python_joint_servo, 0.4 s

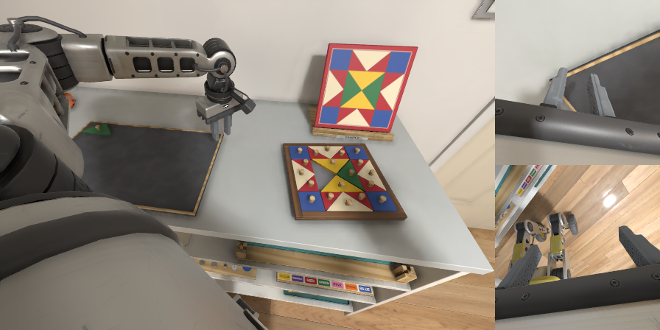R joints -8 107 35 132 -59 98 -130, 274 -296 1059, 0 0 -100, 0 -100 0, 110. L joints 91 74 -100 103 -98 84 -70, 415 400 874, 2 11 -99, -98 18 0, 29. Torso joints 370. Base. Head 39 47. Camera 102 50 1242, 53 43 -74, 63 -78 0
right.servo_j([-0.133, 1.864, 0.617, 2.298, -1.033, 1.710, -2.263])
right.gripper.move(0.110)
left.servo_j([1.595, 1.284, -1.738, 1.805, -1.702, 1.465, -1.215])
left.gripper.move(0.029)
torso.move(0.370)
base.move(0.000, 0.000, 0.000)
head.move(0.681, 0.828)

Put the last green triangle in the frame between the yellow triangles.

left.servo_j([1.570, 1.547, -1.711, 1.783, -1.759, 1.452, -1.432])
head.move(0.680, 0.828)
